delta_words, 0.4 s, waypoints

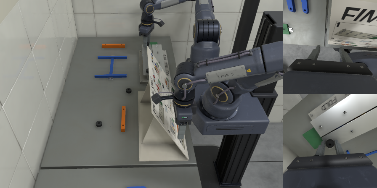R 35 824 1409, 0 100 0, -39 0 -92, 31. L 135 715 654, 0 100 0, -3 0 100, 65. Base. Camera 1759, 0 65 76, 100 0 0

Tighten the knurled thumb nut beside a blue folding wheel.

R down 1 near 1 cw 2 close 31 L right 0 tipaway 0 B500500500
